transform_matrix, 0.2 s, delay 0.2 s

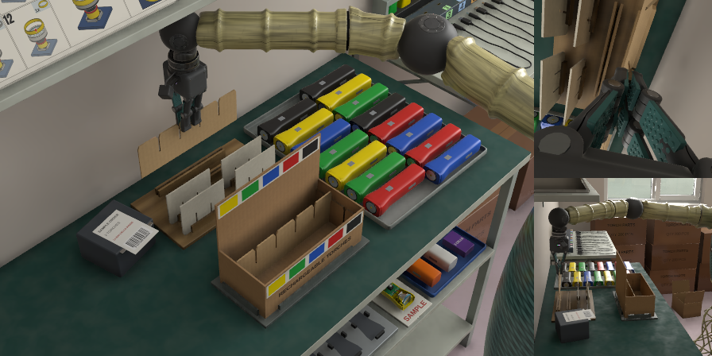R 951 117 983, 2 0 -100, 100 5 2, 2. Base. Camera -190 893 2108, 54 -48 -69, -66 -75 -1
matrix: -0.055 0.998 0.023 0.951 0.999 0.055 -0.002 0.117 -0.003 0.022 -1.000 0.983; gripper: 0.002
base: 0.000 0.000 0.000

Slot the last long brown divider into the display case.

matrix: -0.054 0.985 0.163 0.869 0.999 0.053 0.012 0.117 0.003 0.164 -0.987 1.045; gripper: 0.000
